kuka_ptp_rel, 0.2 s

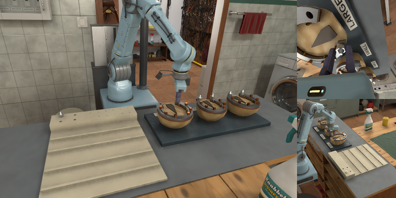R joints -15 20 13 112 -20 58 -54, 452 190 121, -2 1 -100, -93 37 3, 28. Torso joints 437. Base. Camera 1159 -196 486, -85 30 -44, 31 95 3

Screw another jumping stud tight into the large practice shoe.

PTP_REL {A1 4.72, A2 -0.06, A3 4.94, A4 0.72, A5 -1.66, A6 -0.40, A7 -21.24}
